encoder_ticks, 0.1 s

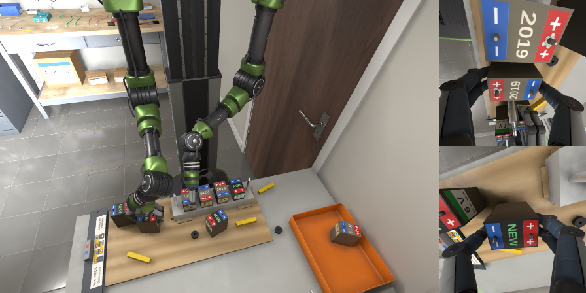R joints -1 -2 82 -39 -90 -75, 425 -287 92, 0 0 -100, 20 98 0, 64, tips 0 -41 145, 12 40 147, -12 40 146. L joints -58 0 78 -47 -50 -97, 382 -128 98, 15 -18 -97, 99 1 15, 64, tips 0 40 145, 12 -41 147, -12 -41 146. Torso joints 844. Base. Camera 852 -163 901, -65 21 -73, 27 96 4
2041,2029,2984,1605,1019,1196,64,0,-41,145,12,40,147,-12,40,146,1394,2046,2941,1513,1474,948,64,0,40,145,12,-41,147,-12,-41,146,844,0,0,2048

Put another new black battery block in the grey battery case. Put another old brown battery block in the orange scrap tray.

2037,2015,3033,1599,1007,1156,48,0,5,127,12,2,136,-12,3,136,1393,2032,3013,1541,1435,899,49,0,-4,128,12,-1,135,-12,0,135,844,0,0,2048
